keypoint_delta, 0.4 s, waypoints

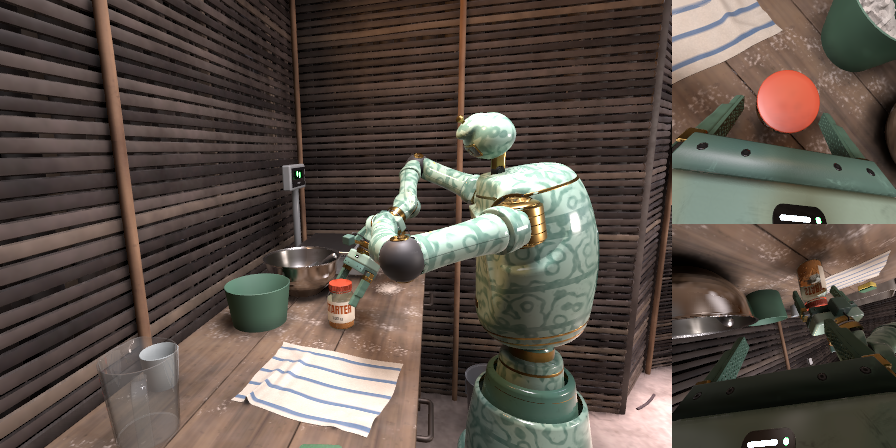R 92 281 1178, -68 46 -57, 64 0 -77, 106. L 9 379 992, -52 82 -23, -40 0 92, 105. Camera 463, -1 18 98, 100 4 0

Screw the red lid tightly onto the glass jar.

R500500500 L488518495500500500500501500
